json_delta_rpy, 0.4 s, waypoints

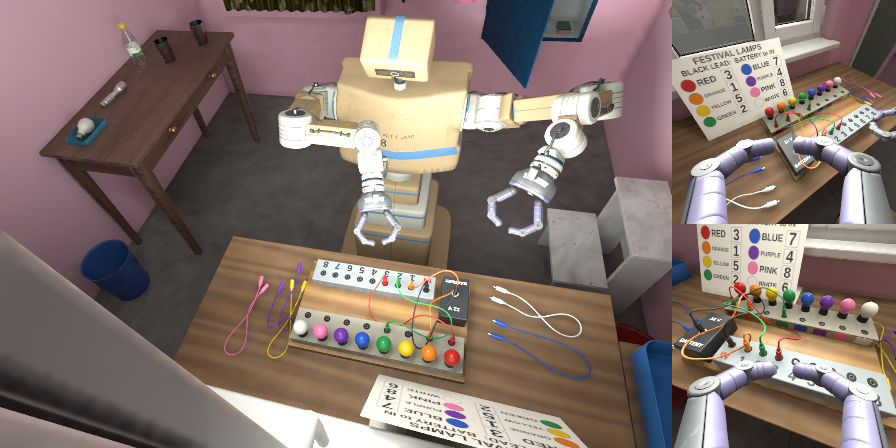R 526 20 144, 81 23 -54, 26 -96 -2, 17, tips 0 -17 130, 0 17 131. L 538 304 299, 73 -42 -54, -50 -87 1, 17, tips 0 17 130, 0 -16 131. Base. Camera 1113 141 1048, -56 -22 -80, -24 97 -10

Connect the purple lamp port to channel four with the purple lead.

{"right": {"position": {"x": 12.7, "y": -37.1, "z": 42.9}, "rotation": {"roll": -1.5, "pitch": 0.0, "yaw": 0.0}, "thumb": {"thumb_x": 0.0, "thumb_y": 0.1, "thumb_z": 0.0}, "index": {"index_x": 0.0, "index_y": -0.2, "index_z": -0.1}}, "left": {"position": {"x": -0.4, "y": -0.2, "z": -0.1}, "thumb": {"thumb_x": 0.0, "thumb_y": 0.7, "thumb_z": -0.1}, "index": {"index_x": 0.0, "index_y": -0.1, "index_z": -0.6}}, "base": {"forward": 1.0, "left": -0.5, "turn_left": 0.0}}
